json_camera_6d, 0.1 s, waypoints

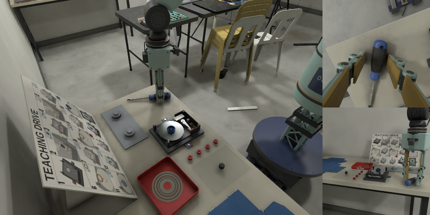R -7 -64 878, 3 73 68, 8 68 -73, 56. Base. Camera 1360, -3 -73 -68
{"arm": {"position": [-0.007, -0.064, 0.878], "rotation": [0.996, -0.075, 0.042, 0.082, 0.677, -0.731], "gripper": 0.056}, "base": [0.000, 0.000, 0.000]}

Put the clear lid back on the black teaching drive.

{"arm": {"position": [-0.004, -0.088, 0.847], "rotation": [0.997, -0.068, 0.044, 0.079, 0.679, -0.730], "gripper": 0.056}, "base": [0.000, 0.000, 0.000]}
